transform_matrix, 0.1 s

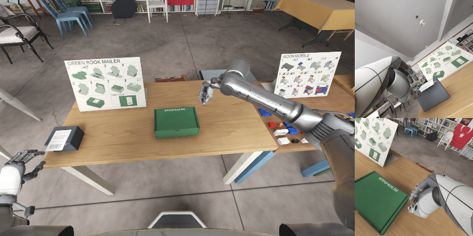R 666 -139 165, -20 23 -95, 95 29 -13, 10, tips 16 37 134, 25 64 135, 7 64 135, -11 65 132. L 380 568 111, 81 6 -58, -57 -5 -82, 27, tips 15 -29 134, 25 -72 136, 6 -73 135, -11 -73 131. Base. Head 0 50. Camera 130 0 677, 64 -1 -77, -1 -100 0
right matrix: -0.251 0.946 -0.204 0.666 0.928 0.295 0.227 -0.139 0.275 -0.132 -0.952 0.165; gripper: 0.010; thumb: 0.016 0.037 0.134; index: 0.025 0.064 0.135; middle: 0.007 0.064 0.135; ring: -0.011 0.065 0.132
left matrix: 0.076 -0.575 0.815 0.380 -0.997 -0.046 0.061 0.568 0.003 -0.817 -0.577 0.111; gripper: 0.027; thumb: 0.015 -0.029 0.134; index: 0.025 -0.072 0.136; middle: 0.006 -0.073 0.135; ring: -0.011 -0.073 0.131
base: 0.000 0.000 0.000
head: -0.008 0.878

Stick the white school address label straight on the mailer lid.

right matrix: -0.251 0.946 -0.204 0.666 0.928 0.295 0.228 -0.139 0.276 -0.132 -0.952 0.165; index: 0.025 0.064 0.136; ring: -0.011 0.066 0.132
left matrix: 0.076 -0.575 0.815 0.399 -0.997 -0.046 0.061 0.570 0.003 -0.817 -0.577 0.095; thumb: 0.015 -0.028 0.134; index: 0.025 -0.072 0.135
head: -0.010 0.877
